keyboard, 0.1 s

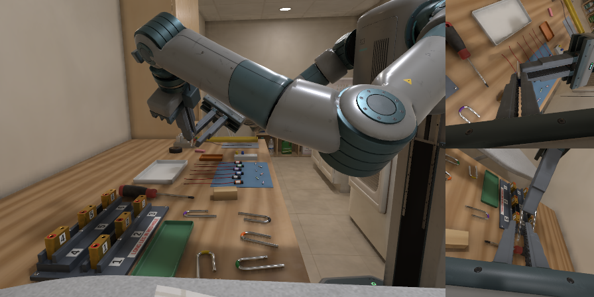R -72 132 721, -52 41 -75, -79 -55 25, 16. L -83 108 682, 6 70 71, 49 -64 59, 6. Camera 285, 0 22 98, 100 2 0

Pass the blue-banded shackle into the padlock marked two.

R> d3 r3 w5 L> x6
